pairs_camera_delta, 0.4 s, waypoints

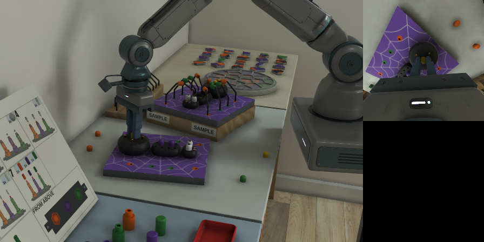R -127 31 1405, -6 93 37, -63 -32 71, 15. Base. Camera 1419, 5 -93 -36

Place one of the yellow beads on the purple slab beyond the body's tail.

position x=+0 y=+1 z=+0 grip=+10 | base forward=+0 left=+0 turn_left=+0.0
